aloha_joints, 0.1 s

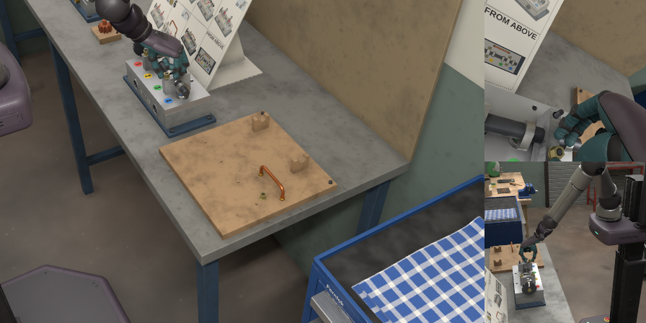R joints -50 51 -43 121 -27 -12 74, 504 51 119, 0 -1 -100, 94 -34 0, 21, tips 15 29 125, 23 64 126, 6 64 125, -10 40 66, -21 39 60. Torso joints 853. Base. Camera -12 -1066 971, 41 60 -69, 84 -53 3
[-0.871, 0.892, -0.748, 2.106, -0.465, -0.203, 1.300, 0.21, 0.015, 0.029, 0.125, 0.023, 0.064, 0.126, 0.006, 0.064, 0.125, -0.010, 0.040, 0.066, -0.021, 0.039, 0.060, 0.853, 0.000, 0.000, 0.000]

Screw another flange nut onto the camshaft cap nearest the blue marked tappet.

[-0.645, 0.890, -0.750, 2.115, -0.945, -0.733, 0.991, 0.21, 0.015, 0.028, 0.125, 0.023, 0.064, 0.126, 0.006, 0.064, 0.125, -0.010, 0.041, 0.065, -0.021, 0.039, 0.060, 0.852, 0.000, 0.000, 0.000]
